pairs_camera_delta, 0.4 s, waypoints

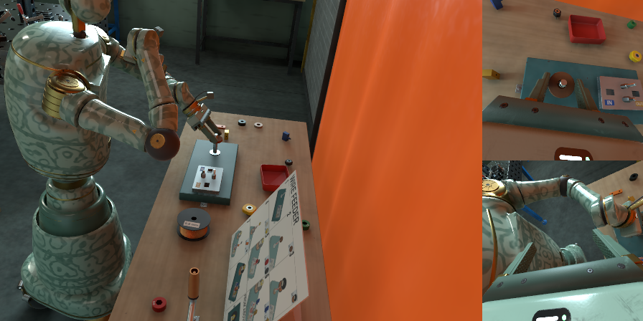R -315 -293 1374, -22 15 96, 94 29 17, 110. L -93 -89 1573, 63 72 29, -19 50 -84, 48. Base. Camera 886, 9 -84 -54

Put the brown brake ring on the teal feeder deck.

R: position x=+0 y=+0 z=+0 | L: position x=-4 y=+34 z=+23 rotation rx=+0.2 ry=+0.0 rz=+0.0 grip=-10 | base forward=+0 left=+1 turn_left=+0.1
